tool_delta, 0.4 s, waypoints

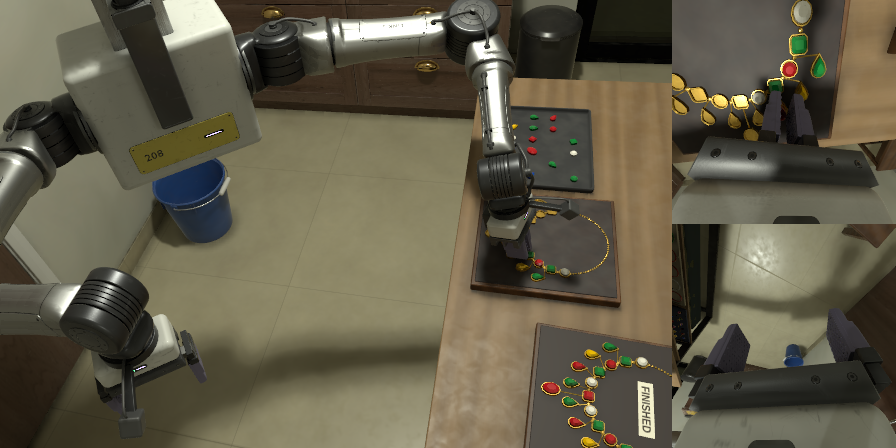R -323 689 367, 0 100 0, -92 0 -40, 94. L 229 891 707, 23 96 -13, -50 0 -86, 11. Camera 1742, -9 74 67, 99 13 0

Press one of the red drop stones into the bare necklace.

R500500500 L499500505500500499489
